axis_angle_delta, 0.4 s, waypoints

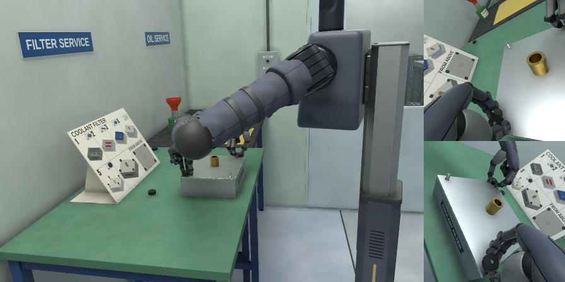R 408 -116 940, 0 0 -100, 68 73 0, 17, tips 5 31 123, 25 64 125, 6 63 125, -10 42 56, -22 42 51. L 511 127 941, 0 0 -100, -72 69 0, 13, tips 28 -35 123, 24 -61 125, 6 -64 125, -10 -42 57, -22 -41 51. Base. Camera -134 1120 1396, 45 -84 -28, -89 -46 -6

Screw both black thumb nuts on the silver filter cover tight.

right position: -0.1 0.1 0.0; rotation: -0.65 0.39 -0.65 0.5; gripper: 2.8; thumb: 0.1 -0.7 0.0; index: 0.0 0.6 0.0; middle: 0.0 0.7 0.0; ring: 0.1 -0.1 0.1; little: 0.0 0.0 0.1
left position: 0.0 0.3 0.1; rotation: 0.83 0.22 0.51 0.4; gripper: 4.1; thumb: -1.3 1.7 0.1; index: 0.0 -1.3 0.1; middle: 0.0 -1.0 0.1; ring: 0.0 0.1 0.9; little: 0.0 0.2 0.7
